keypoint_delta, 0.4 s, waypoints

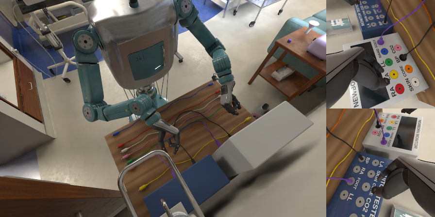R 10 612 158, 3 58 -82, 100 -1 3, 10, tips 15 29 124, 16 64 125, 6 44 73. L 323 611 344, 71 58 -41, 50 0 86, 10, tips 15 -29 125, 15 -64 125, 7 -43 74. Base. Camera 1582, -3 86 51, 100 3 0

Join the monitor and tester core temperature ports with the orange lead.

R466501480423499527410500505t500500500i500499501m500500501 L505501503513500584539500585t500500500i500500500m500500500
